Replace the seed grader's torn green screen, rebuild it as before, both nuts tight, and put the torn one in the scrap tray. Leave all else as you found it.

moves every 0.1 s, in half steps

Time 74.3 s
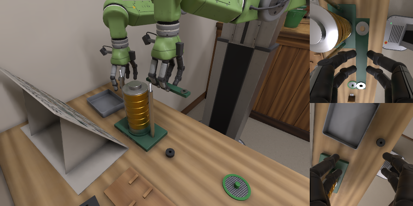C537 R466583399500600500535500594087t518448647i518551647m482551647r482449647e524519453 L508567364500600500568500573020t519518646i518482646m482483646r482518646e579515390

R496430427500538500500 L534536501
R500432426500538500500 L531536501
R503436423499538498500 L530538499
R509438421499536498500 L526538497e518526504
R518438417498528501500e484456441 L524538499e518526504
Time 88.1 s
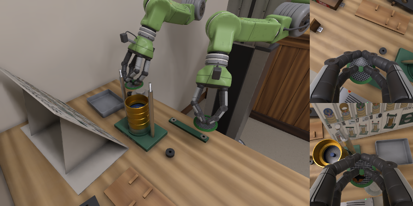C537 R472573385459585467438501579000t519493646i518506646m482513647r482488647e542529468 L532580339482585450406500534000t519507646i518494645m482487647r482512647e613531403

R400560571501522502500 L410446586503530500500
R396566559501522502500 L402448580500530500500
R396568549501522502500e461506480 L394452573501530502500
R398570539501522502500 L388454565503528500500
R410564528500520503500 L386462556503528500500
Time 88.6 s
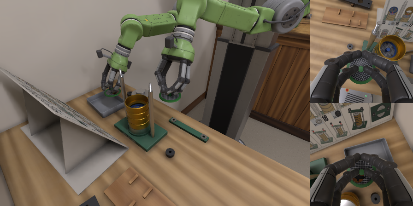C537 R445591398454585476454500589000t519493646i518506646m482513647r482488647e534532464 L504567358471585456417501556000t519507646i518494645m482487647r482512647e600527400

R434548516498514501500 L389478544501528502500
R461530508498510501500 L404492530501524502500
R484512502 L437510517501518502500
L469516509501512502500
R506496501501500502500 L492512503
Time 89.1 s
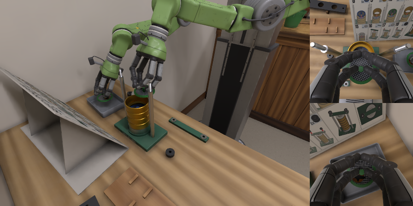C537 R437597400452585478460501592000t519493646i518506646m482513647r482488647e528533461 L486568364464585462428501569000t519507646i518494645m482487647r482512647e585524399

hold
hold
R502500499 L502500499
hold
hold
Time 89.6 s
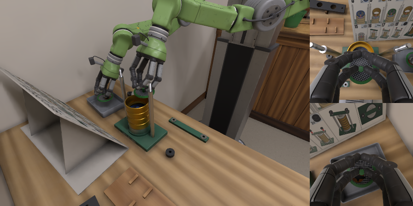C537 R437597400452585479460500592000t519493646i518506646m482513647r482488647e528533461 L486568364464585462428500569000t519507646i518494645m482487647r482512647e585524399

R502498499 L502500499
R503498498
hold
hold
hold
R498512501 L511498507
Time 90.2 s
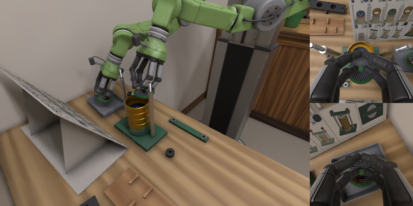C537 R438597399452585479460500592000t519493646i518506646m482513647r482488647e528533461 L486569364463585462428500569000t519507646i518494645m482487647r482512647e585525399

R498524501 L516496513498498501500
R501528502 L507496505
R504528502 L493496491
R503526500 L484500480
R500524500 L481502476
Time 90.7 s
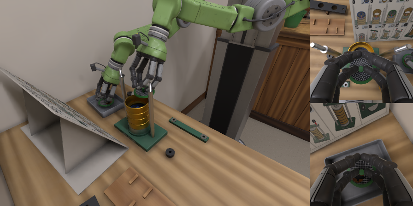C537 R437604400452585479460500592000t519493646i518506646m482513647r482488647e527534460 L485568363464585461427500569000t519507646i518494645m482487647r482512647e584524399

R500514500t500499500i500500499m500496498r500504498 L481502476
R503506500t500493500i500507500m500501499r500498499 L483502478
Rt500490501i500512501m500505500r500495500 L485502481
Ri500511501m500505500r500494500 L488506484
L493512491
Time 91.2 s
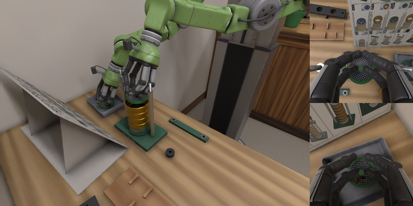C537 R437606400452585478460500592016t519484647i518515647m482516647r482484647e527535460 L480569357464585461427500569000t519507646i518494645m482487647r482512647e579523396

Rr500498500 L500520497
L503522500
L503522500
L501522502
L503518500
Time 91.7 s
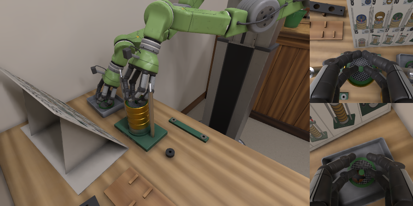C537 R437606400452585478460500592020t519482647i518518647m482518647r482482647e527535460 L480575357464585461427500569000t519507646i518494645m482487647r482512647e578525396

L503514500t500501500i500500499m500504499r500496499
L503506500t500506500i500494500m500500499r500501499
Lt500509501i500491501m500497500r500504500
Li500491502m500497500
Li500495501r500503500
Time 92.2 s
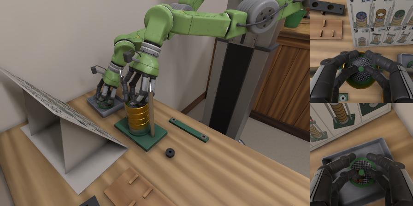C537 R437606400452585478460500592020t519482647i518518647m482518647r482482647e527535460 L480577357463585461427500569013t519515647i518486646m482485646r482515647e579525396

Lr500501500
Lr500501500
hold
R501498502 L504500502
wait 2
R504498502
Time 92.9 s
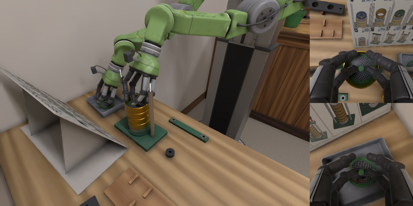C537 R437606400452585478460500592020t519482647i518518647m482518647r482482647e527535460 L480577357463585461427500569016t519516647i518484647m482484647r482516647e579525396

Lr500501500
hold
L503490500
L503472500
L504458502
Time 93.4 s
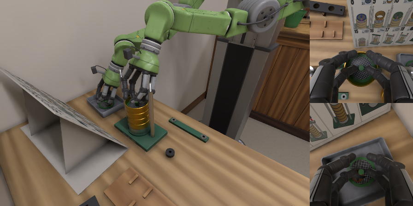C537 R437606400452585478460500592020t519482647i518518647m482518647r482482647e527535460 L480574357463585461427500569016t519516647i518484647m482484647r482516646e579525396

L507454505
R503490500 L514458514
R503478500 L524470524
R503466500t500495500i500505500m500505500r500496500 L536484533500506497500t500505500i500494500m500495500r500505500
R508458501t500489500i500510500m500510500r500490500 L544496537503516495500t500509500i500490500m500491500r500509500
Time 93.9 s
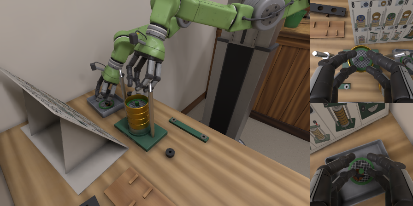C537 R437602400452585478460500592025t519479647i518520647m482521647r482480647e528534460 L485566363463585463430500571022t519519647i518481647m482481647r482519647e583524398

R526450500502510496500t500485500i500515500m500515500r500485500 L555516531509538488500
R551444500504530486500t500483500i500517500m500517500r500483500 L572542517514562479500i500495500e555520492
R574444500506556472500t500483500i500518500m500518500r500482500 L584568503516582472500
R587450498506580462500t500483500i500519500m500518500r500482500 L584584490512594467500m500499500
R596466499501592456500t500488500m500514500r500486500 L582594481508600465500
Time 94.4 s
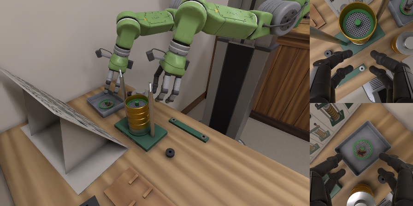C537 R454589401465594499503502600078t519453647i518546647m482546647r482454647e530529458 L504581366469595494487502599035t519525647i518475647m482475647r482525647e595528397

R598480502493596452500m500508499 L578596479502602463500
R598496504488594453500 L575594482496598465500
R593508508483588460500 L569586484490592467500
R580514508485566471500 L560572486487576474500
R562516507492532483500 L543550489489556483500
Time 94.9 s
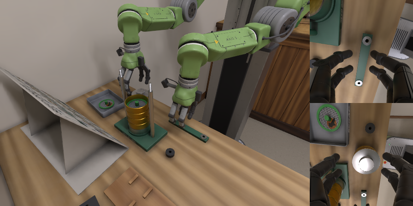C537 R477590402498600500567501574086t519449647i518551647m482551646r482449647e531528458 L522604361497600502561500579035t519525647i518475647m482475647r482525647e593532393

R539512505 L526528495493532491500
R520508502 L510512497495514497500
hold
L500500500500500500500
hold
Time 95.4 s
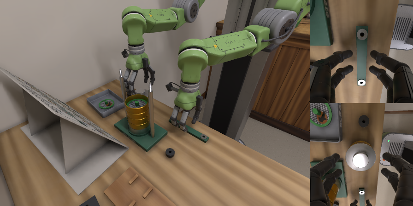C537 R481591402500600500568500574086t519449647i518551647m482551646r482449647e533529459 L524607360500600500569500572035t519525647i518475647m482475647r482525647e593533393

hold
L502498503
hold
L501498504
hold
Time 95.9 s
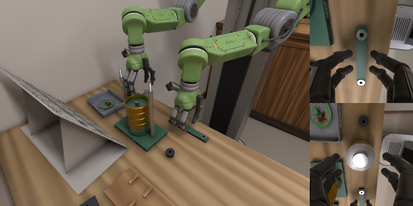C537 R481591402500600500568500574086t519449647i518551647m482551646r482449647e533529459 L524606361500600500569500572035t519525647i518475647m482475647r482525647e594533393

hold
hold
R500512500500502500500
R502526499
R502532499
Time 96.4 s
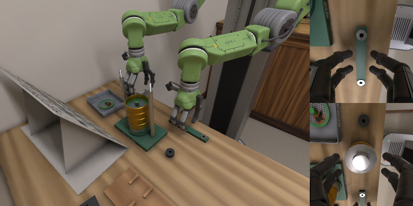C537 R481595402500600500568500573086t519449647i518551647m482551646r482449647e532530459 L524606361500600500569500572035t519525647i518475647m482475647r482525647e594533394

R502528499
R500530500
R500532500
R501534502498500501500
R501536502
